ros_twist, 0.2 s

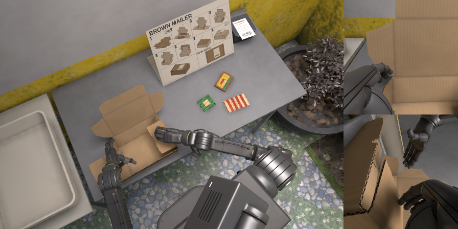R 449 -98 865, 67 -3 -75, 41 85 33, 58, tips 13 4 104, 18 74 105, 3 75 105, -11 75 102, -23 75 92. L 485 83 896, -1 -62 -78, -98 -14 12, 81, tips 13 31 89, 18 -110 89, 4 -111 91, -10 -111 87, -26 -105 69. Base. Camera 145 100 2050, 28 -22 -93, -62 -78 0

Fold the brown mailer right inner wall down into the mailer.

right_twist: {linear: {x: 0.000, y: 0.000, z: 0.000}, angular: {x: 0.00, y: 0.00, z: 0.00}}
right_gripper: {position: 0.056}
right_thumb: {thumb_x: 0.000, thumb_y: 0.000, thumb_z: 0.000}
right_index: {index_x: 0.000, index_y: 0.000, index_z: 0.000}
right_middle: {middle_x: 0.000, middle_y: 0.000, middle_z: 0.000}
right_ring: {ring_x: 0.000, ring_y: 0.000, ring_z: 0.000}
right_little: {little_x: 0.000, little_y: 0.000, little_z: 0.000}
left_twist: {linear: {x: 0.012, y: -0.019, z: -0.055}, angular: {x: 0.00, y: 0.01, z: 0.03}}
left_gripper: {position: 0.081}
left_thumb: {thumb_x: 0.000, thumb_y: 0.000, thumb_z: 0.000}
left_index: {index_x: 0.000, index_y: 0.000, index_z: 0.000}
left_middle: {middle_x: 0.000, middle_y: 0.000, middle_z: 0.000}
left_ring: {ring_x: 0.000, ring_y: 0.000, ring_z: 0.000}
left_little: {little_x: 0.000, little_y: 0.000, little_z: 0.000}
cmd_vel: {linear: {x: 0.000, y: 0.000}, angular: {z: 0.00}}
